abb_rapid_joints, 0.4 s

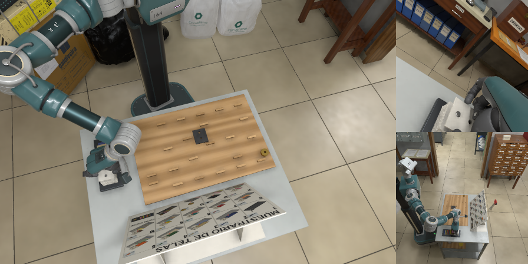R joints 99 66 -125 105 -114 96 -29, 433 -419 69, 0 -3 -100, -32 -95 2, 28, tips 18 18 107, 16 77 108, 6 45 63, -10 43 56, -22 42 51. Torso joints 676. Base. Camera 799 -317 946, -35 25 -90, 53 85 3
MoveAbsJ [98.9,65.6,-125.1,104.6,-113.6,96.2,-28.5], vmax, fine, tool0;
g_MoveTo 27.9;
Set_thumb [17.9,17.8,107.4];
Set_index [16.1,76.7,107.9];
Set_middle [6.5,44.6,62.9];
Set_ring [-9.9,42.9,56.2];
Set_little [-21.8,41.5,50.7];
Set_torso [676.4];
Set_base [0.0,0.0,0.0];

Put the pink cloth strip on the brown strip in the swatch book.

MoveAbsJ [98.1,65.4,-125.2,104.0,-113.6,95.3,-28.6], vmax, fine, tool0;
g_MoveTo 12.8;
Set_thumb [17.9,29.0,104.3];
Set_index [18.0,64.0,103.9];
Set_middle [6.5,44.6,62.8];
Set_ring [-10.0,43.2,56.1];
Set_little [-21.0,40.7,51.4];
Set_base [0.0,0.1,0.0];
